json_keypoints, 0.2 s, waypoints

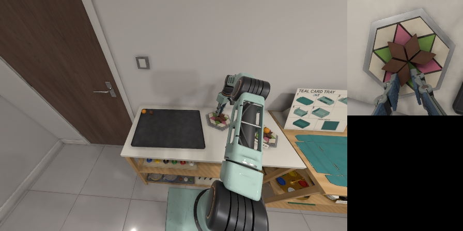R 668 -182 56, 0 -1 -100, -55 84 -1, 25. Base. Camera 0 140 714, 68 4 -73, 6 -100 0
{"arm": {"points": [668.8, -180.5, 175.9, 680.6, -200.5, 56.1, 656.0, -163.0, 55.8]}, "base": [0.0, 0.0, 0.000]}

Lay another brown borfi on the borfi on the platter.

{"arm": {"points": [668.8, -180.6, 175.8, 684.8, -206.8, 56.0, 652.0, -156.7, 55.6]}, "base": [0.0, 0.1, 0.000]}
